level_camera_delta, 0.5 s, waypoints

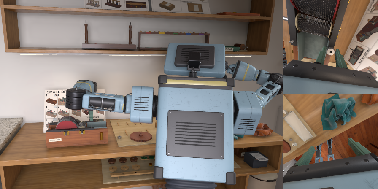R 495 374 1455, 0 100 0, 100 0 -10, 110. L -314 525 1466, 0 100 2, -23 -2 97, 30. Base. Camera 654, 1 24 97, 100 -2 0

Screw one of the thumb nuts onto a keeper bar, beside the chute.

R500501500 L500500499500376498500 B500500500
